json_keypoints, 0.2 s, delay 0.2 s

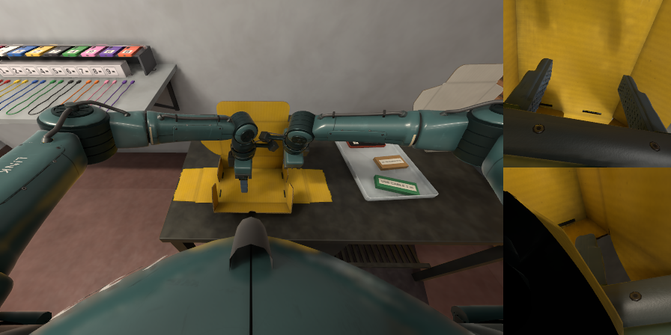R 527 -119 79, 36 -1 -93, 93 -1 36, 0. L 473 21 51, 0 0 -100, -100 2 0, 72. Base. Head 0 50. Camera 104 0 541, 65 0 -76, 0 -100 0
{"right": {"points": [484.5, -117.9, 191.4, 518.1, -119.0, 75.8, 536.8, -119.2, 82.9]}, "left": {"points": [473.0, 21.0, 171.0, 427.2, 22.0, 50.9, 519.5, 19.9, 51.2]}, "base": [0.0, 0.0, 0.000], "head": [-0.002, 0.867]}

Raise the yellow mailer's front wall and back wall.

{"right": {"points": [486.6, -119.1, 174.6, 518.2, -120.3, 58.4, 537.0, -120.4, 65.2]}, "left": {"points": [431.2, 63.8, 238.4, 395.0, 64.5, 115.0, 487.0, 63.0, 122.6]}, "base": [-0.1, 0.0, 0.000]}
